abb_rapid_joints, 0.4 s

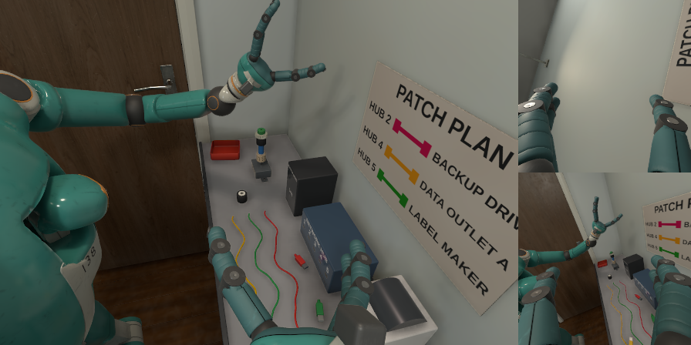R joints 25 46 31 114 -60 79 -112, 404 -260 1166, 32 94 -7, 91 -33 -25, 126, tips 0 -75 146, 12 74 147, -12 74 147. L joints 54 49 -32 102 80 25 -27, 600 124 1264, 57 -48 66, 60 -30 -74, 126, tips 0 75 145, 12 -74 147, -12 -74 147. Torso joints 471. Base. Camera 309 -419 1411, 29 73 -62, 93 -36 0
T_ROB_R: MoveAbsJ [24.9,45.6,31.1,114.3,-60.0,79.1,-111.8], vmax, fine, tool0;
T_ROB_R: g_MoveTo 126.1;
T_ROB_R: Set_thumb [0.0,-74.9,145.6];
T_ROB_R: Set_index [11.5,73.6,146.7];
T_ROB_R: Set_middle [-11.5,73.6,146.7];
T_ROB_L: MoveAbsJ [53.9,49.1,-32.3,102.1,79.6,25.0,-27.4], vmax, fine, tool0;
T_ROB_L: g_MoveTo 126.1;
T_ROB_L: Set_thumb [0.0,75.1,145.5];
T_ROB_L: Set_index [11.5,-74.1,146.5];
T_ROB_L: Set_middle [-11.5,-74.1,146.5];
Set_torso [470.7];
Set_base [0.0,0.0,0.0];

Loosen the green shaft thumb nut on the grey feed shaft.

T_ROB_R: MoveAbsJ [24.9,45.5,31.0,114.3,-60.1,79.1,-111.8], vmax, fine, tool0;
T_ROB_L: MoveAbsJ [51.9,52.6,-27.8,106.6,72.3,-1.3,-27.2], vmax, fine, tool0;
Set_base [0.0,0.1,0.0];
